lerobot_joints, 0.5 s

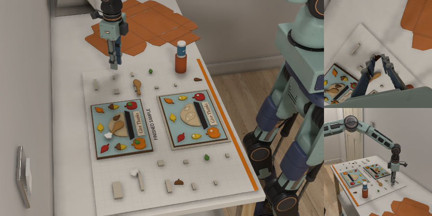R joints 11 72 -32 57 36 59 -12, 620 -286 68, 1 0 -100, -51 -86 -1, 24. Torso joints 440. Base. Camera 711 1060 1018, -14 -74 -66, -98 20 -1
{"j1.pos": 11.4, "j2.pos": 71.5, "j3.pos": -32.0, "j4.pos": 57.2, "j5.pos": 36.2, "j6.pos": 59.3, "j7.pos": -11.9, "grip.pos": 18, "t1.pos": 439.7, "forward.pos": 0.0, "left.pos": 0.0, "turn_left.pos": 0.0}

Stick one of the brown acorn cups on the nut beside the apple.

{"j1.pos": 0.1, "j2.pos": 54.0, "j3.pos": -29.2, "j4.pos": 95.9, "j5.pos": 38.0, "j6.pos": 40.2, "j7.pos": -18.0, "grip.pos": 13, "t1.pos": 439.7, "forward.pos": -0.1, "left.pos": -0.1, "turn_left.pos": 0.0}
